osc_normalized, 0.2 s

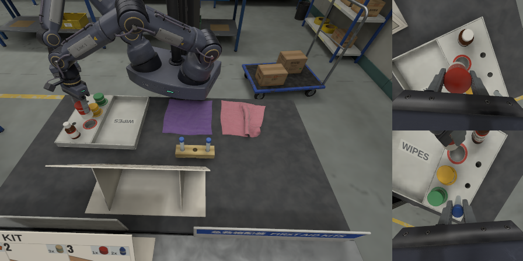R 362 -352 160, 11 13 -99, 77 -63 0, 20. L 457 -233 152, 17 -2 -99, -15 -99 -1, 50. Base. Camera 834 463 747, -59 -23 -77, -38 93 1

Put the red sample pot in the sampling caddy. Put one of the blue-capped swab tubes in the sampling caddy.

[0.000, 0.000, 0.000, 0.000, 0.000, 0.000, 0.70, 0.013, -0.086, -0.190, 0.006, -0.006, -0.006, 0.16, 0.000, 0.000, 0.000]
